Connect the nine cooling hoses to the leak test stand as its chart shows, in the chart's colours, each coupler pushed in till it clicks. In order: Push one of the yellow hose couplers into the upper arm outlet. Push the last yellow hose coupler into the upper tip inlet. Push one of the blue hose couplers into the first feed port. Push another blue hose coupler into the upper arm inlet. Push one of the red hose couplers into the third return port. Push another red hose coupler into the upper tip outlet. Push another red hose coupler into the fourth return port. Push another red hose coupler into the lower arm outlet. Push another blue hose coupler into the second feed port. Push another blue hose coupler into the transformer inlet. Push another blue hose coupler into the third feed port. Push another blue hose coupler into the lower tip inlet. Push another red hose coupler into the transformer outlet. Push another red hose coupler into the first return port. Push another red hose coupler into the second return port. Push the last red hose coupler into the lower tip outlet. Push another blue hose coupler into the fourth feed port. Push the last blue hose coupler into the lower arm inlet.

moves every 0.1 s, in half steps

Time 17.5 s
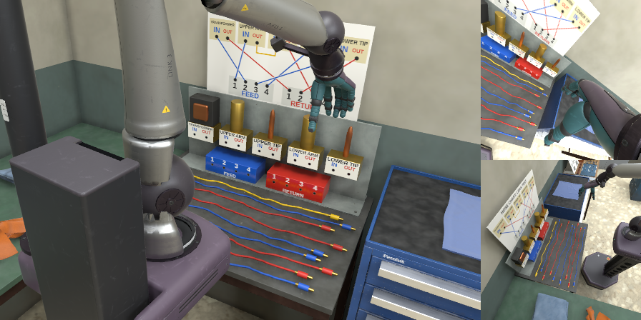C528 R550590467500600500553500585096t515488623i521606624m504606625r487607622l472604602e468508397

R501500498
Rm500498500
Ri498500500m500481499r500489501l500498501
Ri496500500m500456485r500458494l502476507
R499498497i495500500m502444462r502436467l506446496
Rm502458456r503448447l507438468
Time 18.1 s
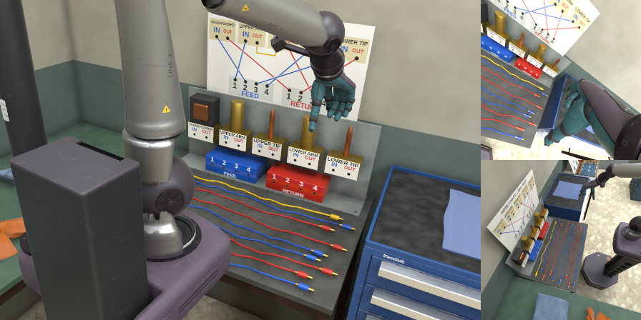C528 R550590467500600500553500585076t515488623i517605624m505553600r488551604l476564606e468508397

Ri498500500m502481468r502475456l504461454
Rl502488462
Rm500499494l500500484
Rt500501500i499499500m500500495r500501495l501501494
R501500498t500511501i499489501
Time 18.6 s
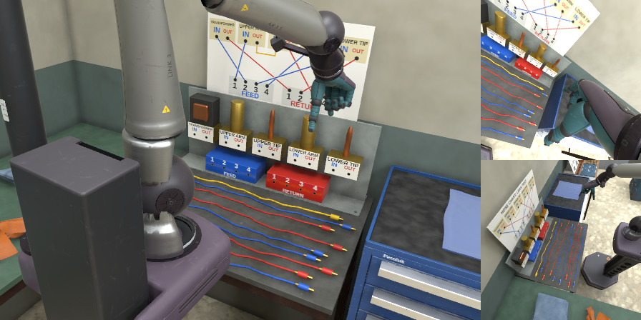C528 R550590467500600500553500585070t515489623i515604624m506543575r490539568l479539560e468508397

R501502498t500514501
R501504498t500514499i500485496
Rt500511493i500487489
Rt500513485i501486483
Rt500511485i501489487
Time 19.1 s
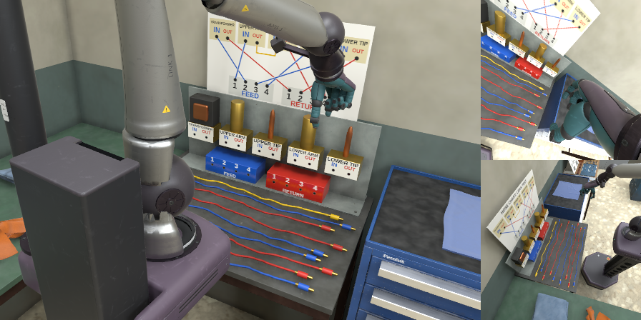C528 R550590467500600500553500585035t515512614i515579611m506543574r490540567l479539559e468508397

Rt501511489i502490493
Rt501511495i501490499
Rt501508498i501495500
Rt501504499i501496500
hold
R499498497
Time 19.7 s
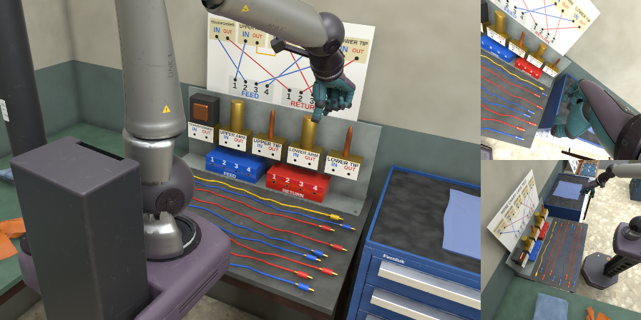C528 R550590467500600500553500585018t517524606i517569608m506543574r490540567l479539559e468508397

Rt500502500i500499500
hold
Rt500498500i500499500
Rt500502499i500495498m500500499r500500498l500500499
Rt500501500i500499500m501500500r500500499l500499500
Rt500504499i500497499m500500499l500500499
R501498498t500500501i499502501m500500501r500500501l500500501
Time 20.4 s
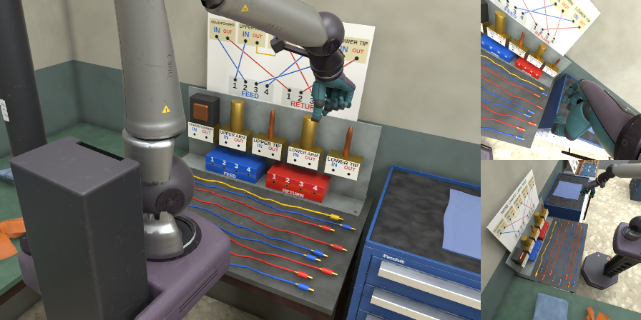C528 R550590467500600500553500585013t517526606i518566607m507543574r490540565l479539559e468508397

R501488498i500502500e500490500
R501472498e500472500
R499452497i500501500e498456499
R499436497e496446499
R499430497e496442499
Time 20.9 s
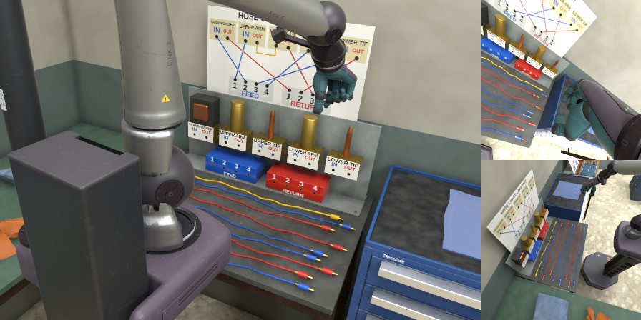C528 R550584467500600500553500585014t517526607i517567608m506543574r490540566l478539560e468503397

R501432498e498442499
R501438498e500442500
R501446498e502442501
R499458497e504444501
R499474497
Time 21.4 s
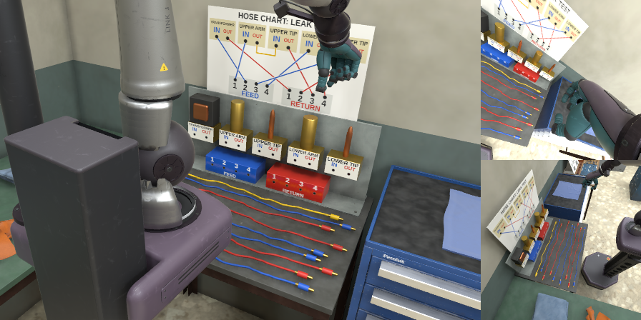C528 R550573467500600500553500585014t517526607i517567608m506543574r490540566l478539560e468492397

hold
hold
hold
hold
B504504502
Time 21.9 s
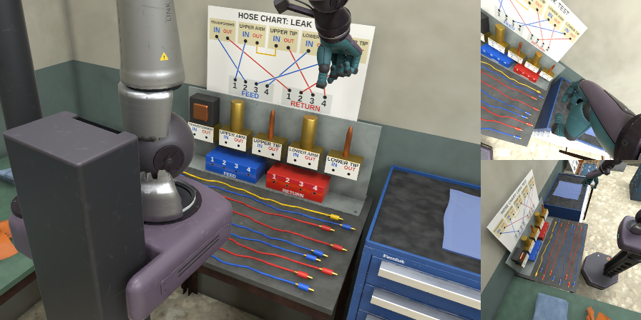C528 R550571467500600500553500585014t517526607i517567608m506543574r490540566l478539560e468489397

B513512506
B525522512
B535531517
B542537520
B544538520
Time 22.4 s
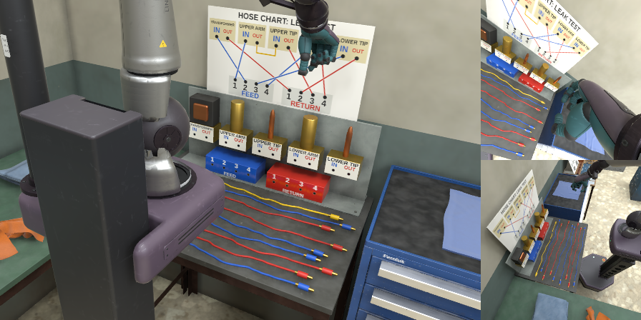C528 R541571492500600500548500588014t517526607i517567608m506543574r490540566l478539560e464489415

B541536519
B534530516
B525522512
B513512507
hold
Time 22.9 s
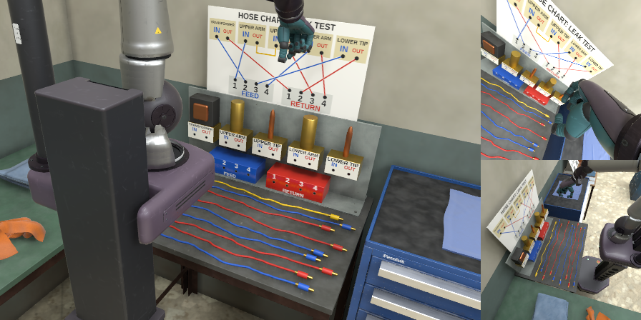C528 R533571515500600499544500590014t517526607i517567608m506543574r490540566l478539560e459489436

hold
hold
hold
hold
hold
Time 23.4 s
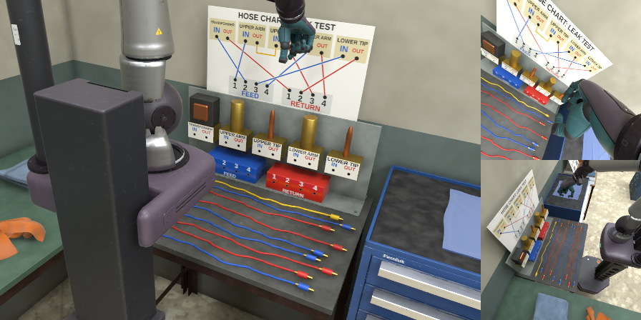C528 R533571513500600500544500590014t517526607i517567608m506543574r490540566l478539560e459489436

hold
hold
R488514508
R474532522
R453560544501500503500
R435582560502500505500
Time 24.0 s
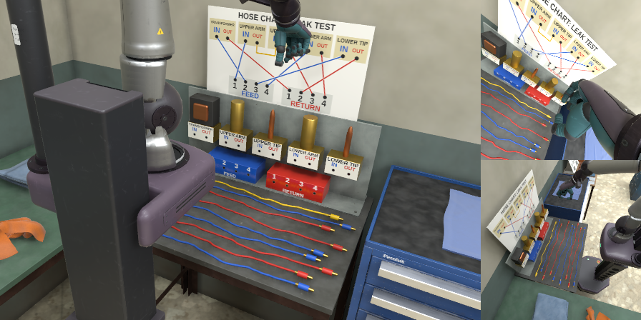C528 R530575516500600500544500590014t517526607i517567608m506543574r490540566l478539560e460489437

R424602573503500508500
R414612582505500510500
R411620585506500511500
R407622588507500514500
R405622587507500514500
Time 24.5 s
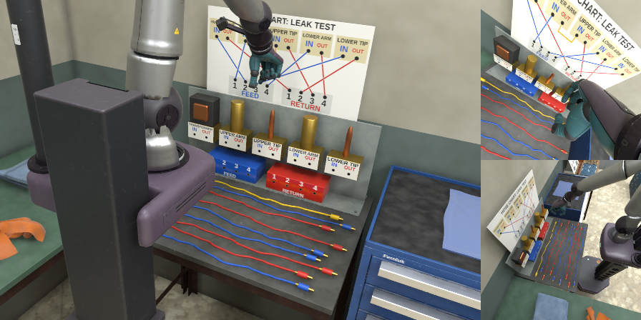C528 R514596532493600503544501590014t517526607i517567608m506543574r490540566l478539560e471490447

R405622587509500514500
R405622587509500514500
R405622587509500514500
R405622587509500514500
R405622587509500514500
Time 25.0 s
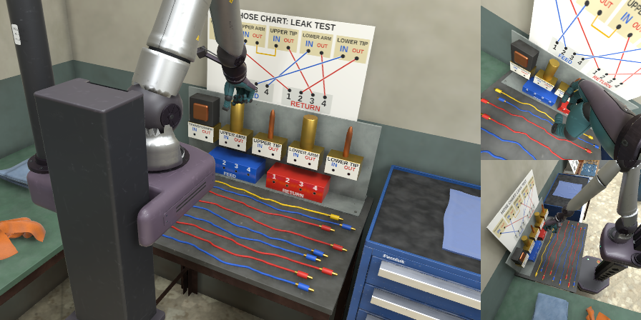C528 R496620550484598507544500590015t517526607i517567608m506543574r490540566l478539560e487499468

R405622587507500514500
R407622588509502516500
R407622588509502516500
R407622588509502514500
R407622588509500514500
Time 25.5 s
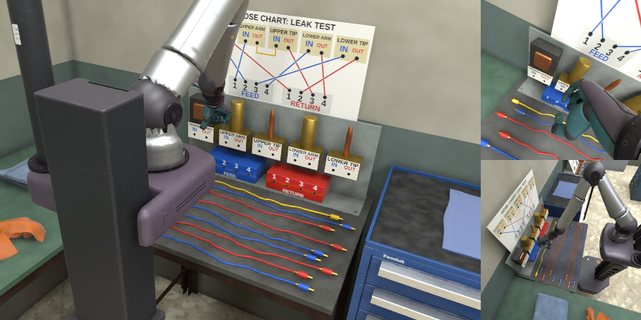C528 R478644568474596512544501590015t517526607i517567608m506543574r490540566l478539560e499520492

R407622588507500514500
R407624588509500514500e506656595
R410624587509500514500e497662585
R416626583507502514500e488668575
R426628574508502512500e480664561
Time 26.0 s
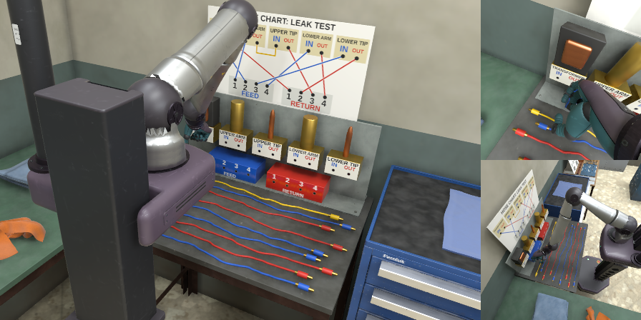C528 R460668586465592517544500590015t517526607i517567608m506543574r490540566l478539560e499549510

R442624554505502509500e480654546
R462614537504500506500e484636530
R481592521503500503500e492608516
R492568510e497580507
R499540504e499548502
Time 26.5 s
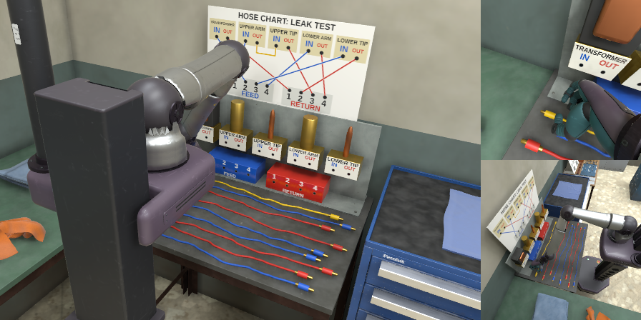C528 R451688594461590518544501590015t517526607i517567608m506543574r490540566l478539560e496573517

R500520500e499526502
Re500512500
hold
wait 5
R501496496
hold
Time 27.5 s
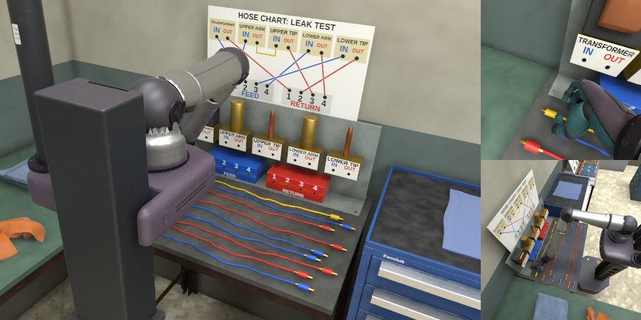C528 R451691594461590519544500590015t517526607i517567608m506543574r490540566l478539560e497576517

hold
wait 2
R496510500
R488522502502502501500
R481538503
R480544503
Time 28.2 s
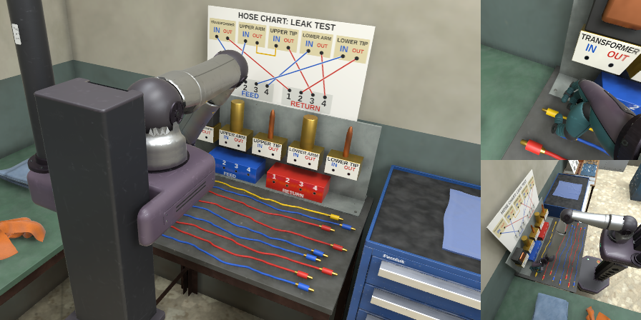C528 R450694595461590520544500590015t517526607i517567608m506543574r490540566l478539560e495579517

R484542502
R489534500
R494522500
R497512497500502500500
hold
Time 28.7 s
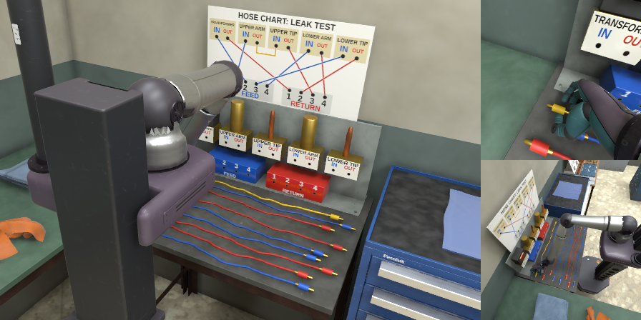C528 R448701595461590520545500589015t517526607i517567608m506543574r490540566l478539560e493586518

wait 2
R501498498
hold
R501498498
R501500498
R501502498
R501504498
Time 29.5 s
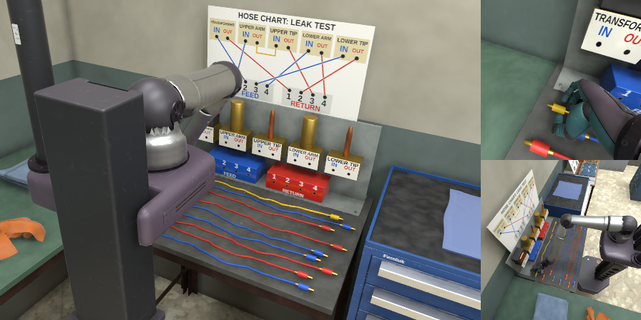C528 R448701595461590520546500589015t517526607i517567608m506543574r490540566l478539560e492586518

hold
R501502496
R501502496
R501504498
R501504498
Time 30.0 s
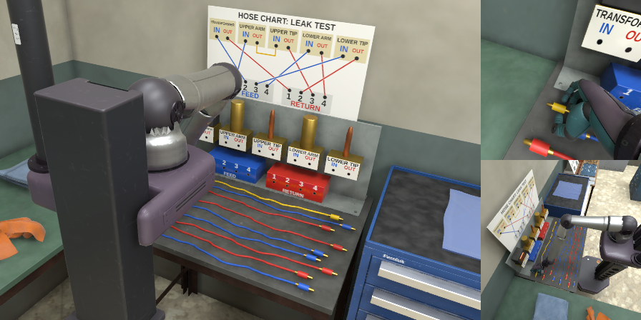C528 R448702595461590520546500589015t517526607i517567608m506543574r490540566l478539560e492587518

hold
R501502498
R501502498
R501504498
hold
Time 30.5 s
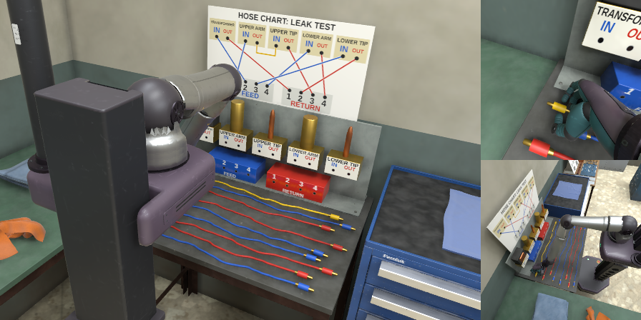C528 R448703595461590520546500589015t517526607i517567608m506543574r490540566l478539560e492588518

R501498498t500500499
hold
hold
hold
hold
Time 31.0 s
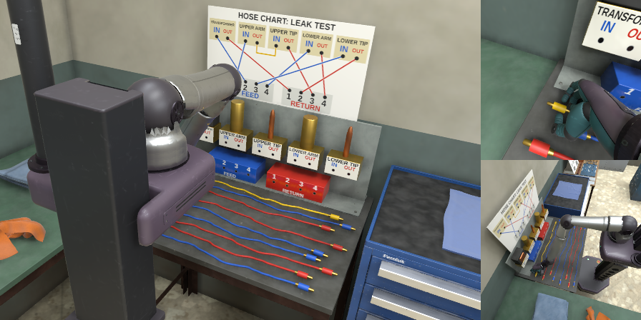C528 R448703595461590520546500589015t517526606i517567608m506543574r490540566l478539560e492588518

hold
R501498496
R500498496
R500496496m500501501
hold
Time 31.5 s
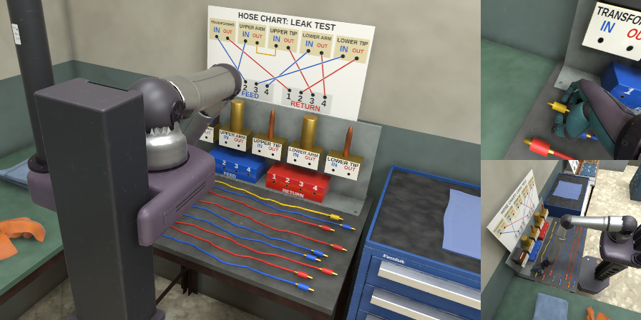C528 R448703595461590520546500589015t517526606i517568608m506544574r490540566l478539560e492588518

hold
hold
Rt500502500i500498500
Rt500505500i500495500m500499500
hold
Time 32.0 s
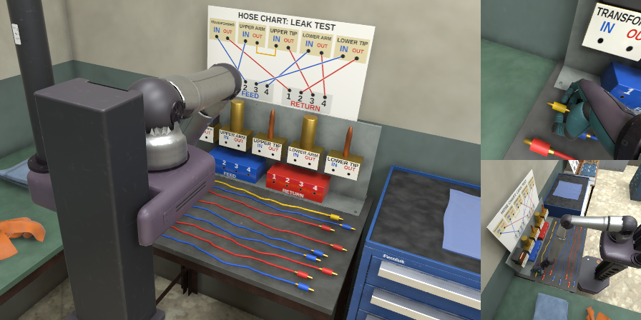C528 R448703595461590520546500589012t517528606i517566608m506544575r490540566l478539560e492587518

Ri500495500
Ri500495500
Rt500501500i500495500
Rt500497501i501495500
Rt501500500i500499499
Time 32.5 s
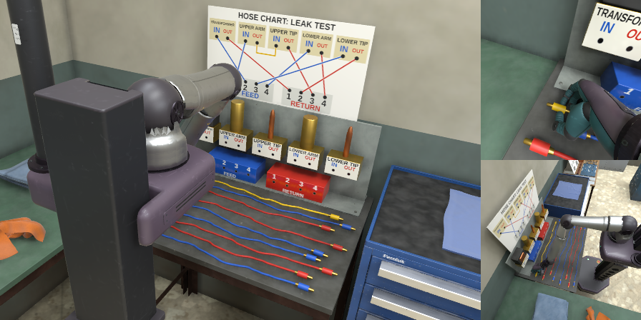C528 R448703595461590520546500589006t517530606i518559608m506543575r490540566l478539560e492587518

Rt501508497i501493496m500500498r500501498l500500498
Rt502517492i503488492m500500497r500500497l501500497
Rt502519490i503484490m500500497
Rt502517491m500500497r500500497l501501497
Rt504519489i498483489m500500497r500500497
